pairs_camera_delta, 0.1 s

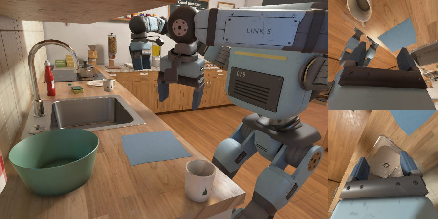R -96 -186 912, 8 97 22, -31 23 -92, 78. L 39 -27 527, -3 88 48, -89 -24 38, 79. Camera 396, 4 -94 -33

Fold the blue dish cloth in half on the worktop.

R: position x=+5 y=+35 z=-14 rotation rx=-2.4 ry=+15.6 rz=+2.2 grip=-4 | L: position x=-7 y=+16 z=+24 rotation rx=+4.1 ry=-11.6 rz=-5.7 grip=-4
